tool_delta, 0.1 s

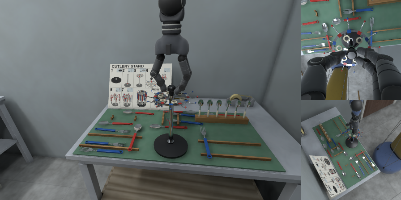R 65 209 524, 0 100 0, 95 0 -32, 30, tips 0 -27 177, 15 26 179, -15 25 178. Base. Camera 504, -2 44 90, 100 5 0

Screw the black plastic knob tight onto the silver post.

R500501500500500452499t500501500i500500500m500500500
